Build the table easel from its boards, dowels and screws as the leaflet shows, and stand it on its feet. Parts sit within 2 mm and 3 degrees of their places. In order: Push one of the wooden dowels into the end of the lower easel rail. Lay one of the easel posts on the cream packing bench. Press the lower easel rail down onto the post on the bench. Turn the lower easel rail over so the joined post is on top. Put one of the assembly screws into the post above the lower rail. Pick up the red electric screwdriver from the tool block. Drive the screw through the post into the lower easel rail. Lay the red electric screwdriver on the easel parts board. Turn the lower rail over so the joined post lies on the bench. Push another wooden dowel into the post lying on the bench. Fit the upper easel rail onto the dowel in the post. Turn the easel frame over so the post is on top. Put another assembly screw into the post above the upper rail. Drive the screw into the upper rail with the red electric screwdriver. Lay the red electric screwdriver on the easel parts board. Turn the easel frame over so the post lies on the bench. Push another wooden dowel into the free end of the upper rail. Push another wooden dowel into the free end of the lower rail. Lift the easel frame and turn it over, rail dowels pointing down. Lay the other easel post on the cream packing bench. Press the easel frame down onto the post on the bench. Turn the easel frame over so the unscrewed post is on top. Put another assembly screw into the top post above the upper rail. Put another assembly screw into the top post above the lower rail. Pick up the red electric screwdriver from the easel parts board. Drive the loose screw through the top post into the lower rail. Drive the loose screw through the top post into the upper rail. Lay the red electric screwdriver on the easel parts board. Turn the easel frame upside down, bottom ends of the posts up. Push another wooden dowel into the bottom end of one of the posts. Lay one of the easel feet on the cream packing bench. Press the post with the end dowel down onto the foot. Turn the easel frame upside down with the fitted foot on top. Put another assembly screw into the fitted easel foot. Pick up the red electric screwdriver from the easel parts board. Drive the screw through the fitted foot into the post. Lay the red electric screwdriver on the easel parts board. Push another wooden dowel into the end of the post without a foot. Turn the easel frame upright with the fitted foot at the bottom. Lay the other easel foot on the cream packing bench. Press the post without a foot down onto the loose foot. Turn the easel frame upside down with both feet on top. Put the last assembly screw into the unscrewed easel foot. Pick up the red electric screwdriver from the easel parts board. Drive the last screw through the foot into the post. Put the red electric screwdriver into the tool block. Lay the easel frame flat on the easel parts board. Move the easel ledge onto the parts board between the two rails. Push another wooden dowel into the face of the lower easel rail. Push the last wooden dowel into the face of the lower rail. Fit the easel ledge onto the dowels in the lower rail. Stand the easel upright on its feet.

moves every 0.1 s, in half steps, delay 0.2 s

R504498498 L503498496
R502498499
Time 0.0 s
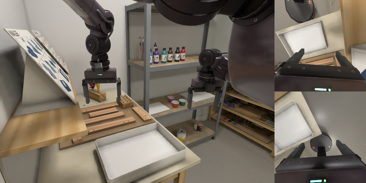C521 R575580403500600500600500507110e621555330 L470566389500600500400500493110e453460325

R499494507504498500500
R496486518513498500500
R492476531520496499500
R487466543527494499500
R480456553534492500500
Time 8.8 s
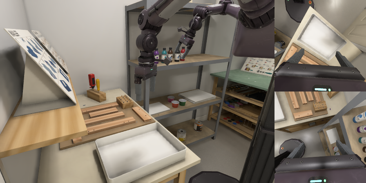C521 R575541535462591513477477595110e657460570 L512565406500600500449500414110e555460356

R505496493 B515488515
B506494507
hold
hold
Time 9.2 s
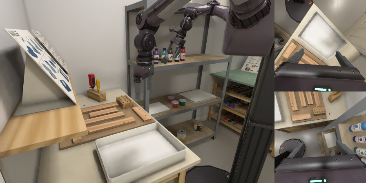C521 R565541541461591511471477593110e648460579 L510565408500600500454500411110e557461359

hold
hold
hold
hold
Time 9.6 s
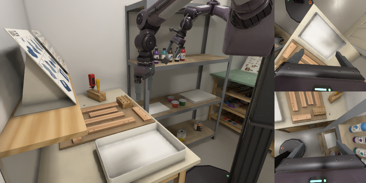C521 R566540539461591511471476593110e648460578 L511565407500600500454500411110e556460359

hold
hold
hold
hold
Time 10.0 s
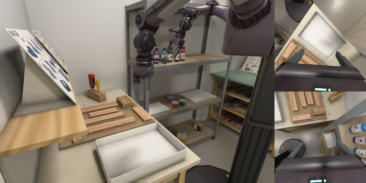C521 R565541540461591511471477593110e648460578 L510566407500600500454500411110e556460360

R503504501 L503504501
R501516502e496516500 L501514502e495512507
R501528502e497530499 L503526501e497528506
R503538501e497540499 L504536500e497538504
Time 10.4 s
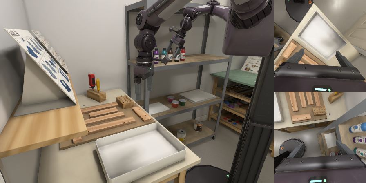C521 R565541540461591511471477593110e647461578 L511566407500600500454500411110e556461360

R504546500e496544500 L503544501e495540507
R504548500e496546500 L502548499e493542508
R503546501e496546500 L504546498e495542507
R503542501e496544500 L504540500e496542505
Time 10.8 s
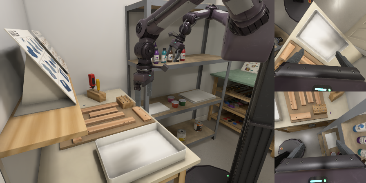C521 R565551540461591511471477593110e647471578 L511576407500600500454500411110e556471360

R504540500e496540500 L503538501e496538505
R504536500e497538499 L503536501e495536507
R503536501e497540499 L504536500e497536506
R503538501e497540499 L504536500e496538505
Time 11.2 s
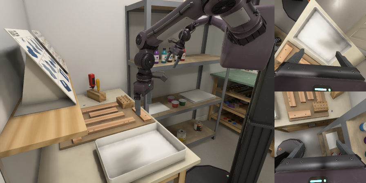C521 R565561540461591511471477593110e647480579 L511585407500600500454500411110e556480360

R503536501e497538499 L503534501e496536505
R502534499e497538499 L502534499e497536506
R502538499e497542499 L502538499e497540506
R504544500e497544499 L504542500e496544505
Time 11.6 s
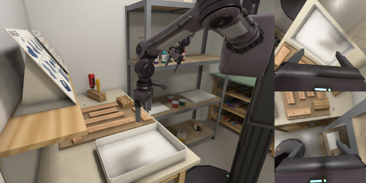C521 R565569540461591511471477593110e647488579 L511594407500600500454500411110e556488360

R503542501e497542499 L503540501e496542505
R503534501e497540499 L503534501e497538504
R503524501e499536498 L503524501e499534503
R504514500e499522498 L504512498e499520503
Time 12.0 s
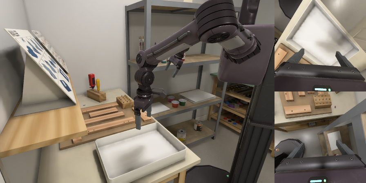C521 R565578540461591511471477593110e647498578 L511603407500600500454500411110e556498360

hold
hold
L503500501
hold
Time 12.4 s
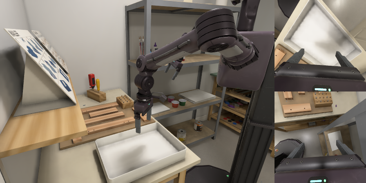C521 R565581540461591511471476593110e648500578 L511605407500600500454500411110e556501359

hold
hold
L504498498
L503498494
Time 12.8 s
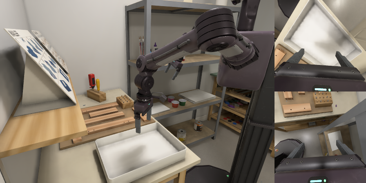C521 R565581540461591511471477593110e648500578 L511606407500600500454500411110e556500360

L503498489498502501500
L503496485
L505496484499504503500e507494496
L505496479e509492495
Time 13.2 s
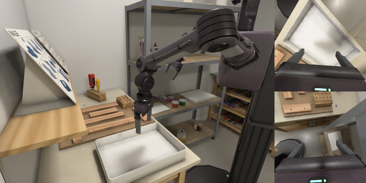C521 R565581540461591511471477593110e648500578 L511605405500600499453499412110e557501358

R503498501 L508496476498504501500e510494493
L509498475498506501500e511498490
L511498474500506500500e512498489
L513498473500506500500e515498485
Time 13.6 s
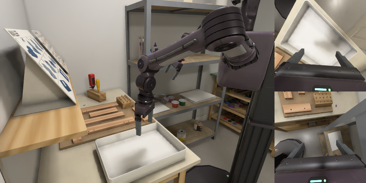C521 R565581540461591511471477593110e648500578 L512605400499600499450498413110e560500356

L515500472499508503500e517500484
L517504473501510502500e517504484
L519506476500510500500
L523506479502512499500
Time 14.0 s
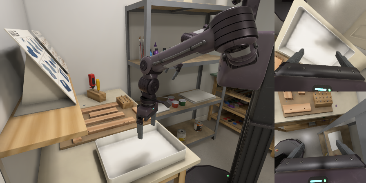C521 R565581540461591511471477593110e648500578 L514606394498600499445498417110e565501351

L526508482502512499500
L527512488504514498500e518518482
L530516493504516498500e518526479
L534516500505518497500e516528483
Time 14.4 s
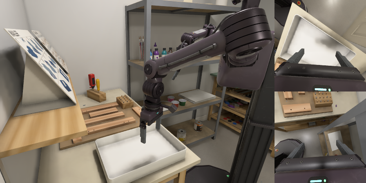C521 R565581540461591511471477593110e648500578 L519608391499600501437500422110e570503347

L535518506505520497500e512530485
L536520513505524497500e511538483
L536520522508526498500e509540486
L536520531510526497500e509538486
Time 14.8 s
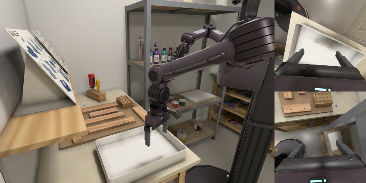C521 R565581540461591511471477593110e648500578 L526613392501600505426505433110e573509343

L538520534508528498500e503540492
L539518540509532500500e500540496
L537516544509534500500e495538498
L537516548509534500500e488534504
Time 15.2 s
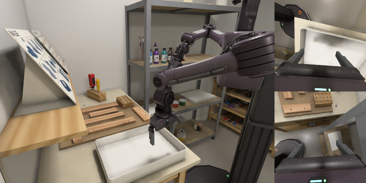C521 R565581540461591511471477593110e648500578 L534617400505599512413510452110e575516341

L535512549509536500500e485532506
L535510549510538502500e484532508
L533506550508540503500e484530508
L534504548508542503500e481528512
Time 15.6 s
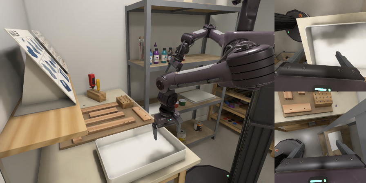C521 R565581540461591511471477593110e648501578 L541620410508598517403512479110e573523342

L530502545507542505500e480526513
L529500541505540506500e478526514
L528498537504540507500e475520517
L526498532504542507500e474510518
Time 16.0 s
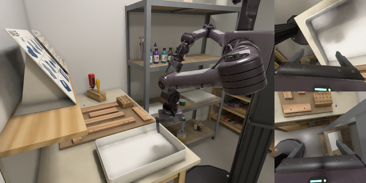C521 R565581540461591511471477593110e647500578 L547621421511598519401509511110e569528345

L523496526502540508500e470500520
L519494519499538507500e468488521
L517494516499540507500e470486520
L515494510497538508500e474486518
